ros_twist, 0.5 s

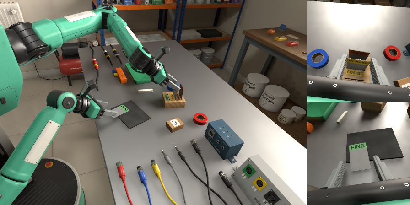R 382 324 43, 25 77 -58, 95 -30 0, 62. L 561 567 103, 62 49 -62, 62 -78 0, 50. Camera 816 -135 580, -35 70 -62, 86 50 7

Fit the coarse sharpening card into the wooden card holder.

right_twist: {linear: {x: 0.004, y: 0.018, z: -0.050}, angular: {x: 0.00, y: 0.00, z: 0.02}}
right_gripper: {position: 0.062}
left_twist: {linear: {x: -0.003, y: 0.000, z: -0.027}, angular: {x: 0.00, y: 0.00, z: 0.00}}
left_gripper: {position: 0.040}
